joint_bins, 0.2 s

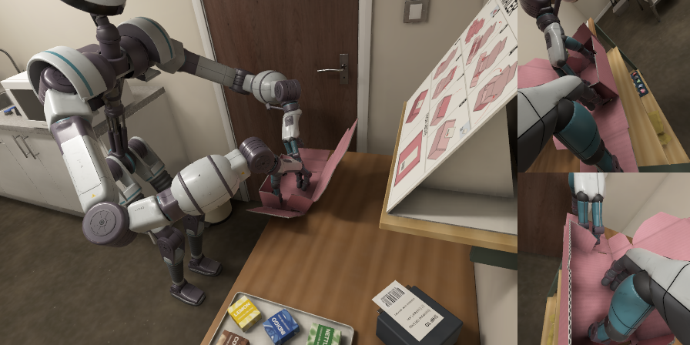R joints 65 34 -51 99 62 -65 -14, 708 -39 863, 1 0 -100, 49 87 1, 77, tips 21 9 153, 30 106 155, 6 106 155. L joints 53 47 -39 108 68 -65 -44, 668 179 871, 25 8 -97, -21 98 2, 119, tips 21 14 152, 30 -130 154, 5 -130 154. Torso joints 493. Base. Camera 1068 -832 1576, -42 70 -58, 90 40 -16

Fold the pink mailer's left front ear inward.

128 128 128 128 128 128 128 159 128 128 128 128 128 128 128 128 128 140 117 123 112 147 109 125 255 128 128 128 128 128 128 128 127 128 128 128 128 128
